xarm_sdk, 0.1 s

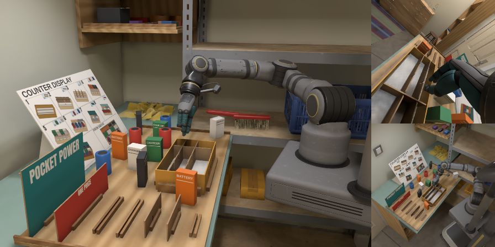R 442 140 132, -1 8 -100, -10 99 8, 5, tips 12 26 104, 13 52 106, 6 37 60. Base. Camera 5 933 461, 46 -83 -32, -87 -48 1
arm.set_servo_cartesian([441.6, 139.9, 131.8, 175.5, -0.2, -174.0])
arm.set_gripper_position(55)
arm.move_thumb(12.5, 26.5, 104.3)
arm.move_index(12.9, 51.9, 105.6)
arm.move_middle(5.6, 36.7, 59.6)
base.move(0.0, 0.0, 0.0)

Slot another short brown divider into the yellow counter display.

arm.set_servo_cartesian([425.8, 202.1, 144.5, 175.5, -0.2, -192.0])
arm.set_gripper_position(70)
arm.move_thumb(12.5, 25.5, 104.2)
arm.move_index(12.9, 53.9, 105.6)
arm.move_middle(5.6, 37.2, 60.9)
base.move(0.1, -0.2, 0.0)
